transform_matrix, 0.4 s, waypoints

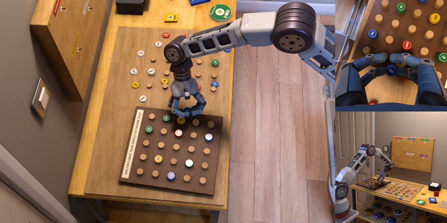R 904 30 72, -16 48 -87, 95 30 -1, 5, tips 18 -16 127, 18 5 124, -18 20 131, -18 -20 131. Base. Camera 821 720 1370, 11 -47 -88, -99 -11 -6
matrix: -0.254 0.955 -0.156 0.904 0.828 0.298 0.475 0.030 0.500 -0.008 -0.866 0.072; gripper: 0.005; thumb: 0.018 -0.016 0.127; index: 0.018 0.005 0.124; middle: -0.018 0.020 0.131; ring: -0.018 -0.020 0.131
base: 0.000 0.000 0.000

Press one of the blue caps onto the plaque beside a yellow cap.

matrix: -0.253 0.954 -0.160 0.870 0.827 0.299 0.475 0.056 0.501 -0.012 -0.865 0.068; index: 0.018 0.005 0.125; middle: -0.018 0.003 0.122; ring: -0.018 -0.004 0.122
